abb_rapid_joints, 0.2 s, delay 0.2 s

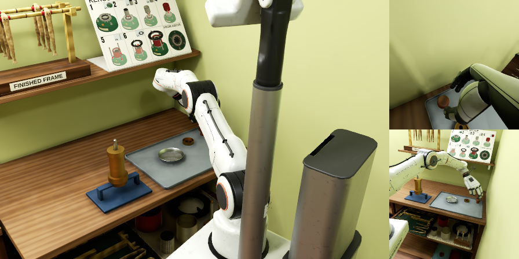R joints 32 62 47 -74 96 111, 614 -554 93, 15 -35 -92, -89 -46 3, 57, tips 21 27 177, 34 106 178, 9 106 178, -14 57 94, -30 56 85. Torso joints 471. Base. Camera -371 759 923, 54 -69 -47, -78 -62 2
MoveAbsJ [31.7,61.7,46.5,-73.7,96.3,110.7], vmax, fine, tool0;
g_MoveTo 56.9;
Set_thumb [21.4,27.4,176.5];
Set_index [34.0,105.8,178.2];
Set_middle [9.1,105.5,177.9];
Set_ring [-14.1,56.7,93.9];
Set_little [-30.0,55.7,84.8];
Set_torso [471.5];
Set_base [0.0,0.0,0.0];

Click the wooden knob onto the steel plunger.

MoveAbsJ [31.8,62.0,46.2,-73.7,95.4,111.5], vmax, fine, tool0;
g_MoveTo 57.0;
Set_thumb [21.5,27.2,176.5];
Set_index [34.1,105.8,178.4];
Set_middle [9.0,105.4,178.1];
Set_ring [-14.2,56.6,93.9];
Set_little [-30.4,55.7,85.0];
